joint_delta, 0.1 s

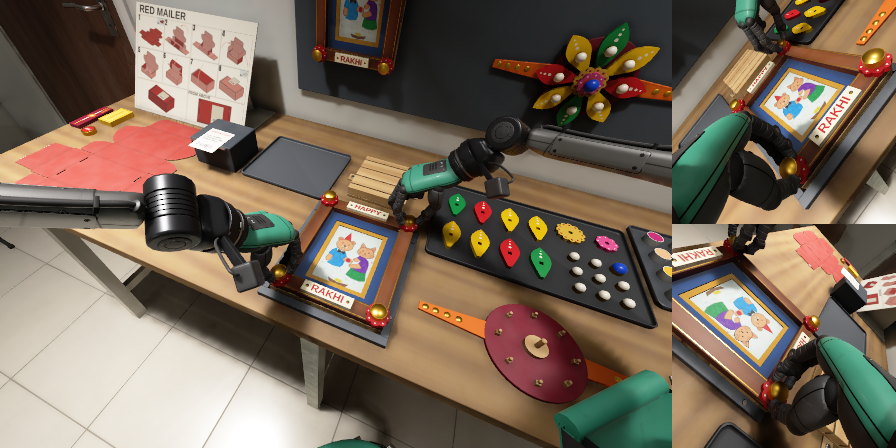R joints 98 82 -103 103 114 -49 -49, 475 -324 59, 0 -1 -100, 55 84 0, 18, tips 15 29 124, 25 62 125, 6 62 124, -10 40 57, -21 40 52. L joints 116 28 -122 113 74 -28 33, 430 -46 58, 0 1 -100, -45 89 1, 17, tips 16 -30 124, 25 -60 125, 6 -63 125, -10 -42 57, -22 -41 51. Torso joints 223. Base. Head -19 39. Camera 145 -29 473, 63 -26 -73, -33 -94 5

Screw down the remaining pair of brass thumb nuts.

R507534491568352564748485t503518495i497488496m500493497r500502499l500501499 L446520550441757487091485t501474490i497514495m499515494r500500500l501501501 B500500500
